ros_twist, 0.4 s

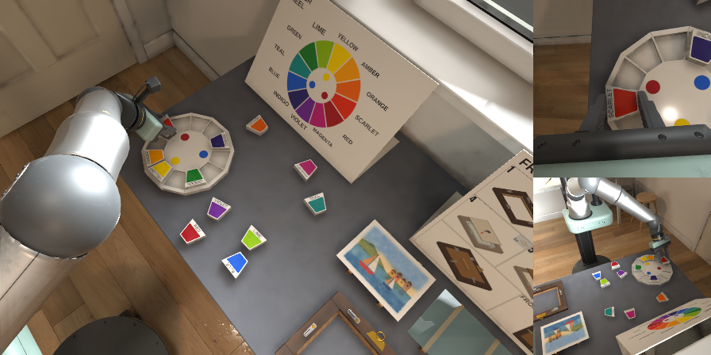R 589 334 50, 48 14 -87, 10 -99 -10, 42. Camera 457 -178 771, 29 30 -91, 76 -65 3

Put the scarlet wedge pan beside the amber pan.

twist: {linear: {x: -0.001, y: -0.005, z: -0.024}, angular: {x: 0.00, y: 0.00, z: 0.00}}
gripper: {position: 0.032}
